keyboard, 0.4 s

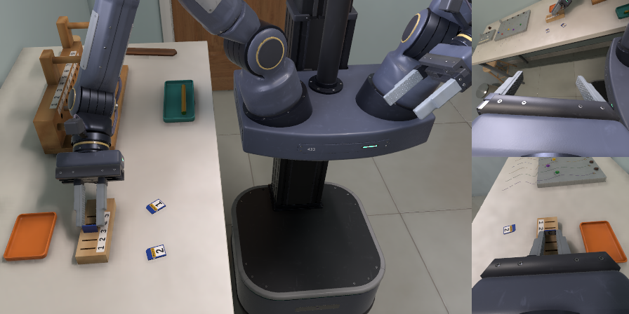R -250 600 512, 8 53 -84, -99 -1 -10, 23. L 293 429 628, -74 59 -33, -8 41 91, 110. Camera 1437, 1 66 75, 100 -1 0

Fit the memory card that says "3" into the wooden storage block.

R> z15
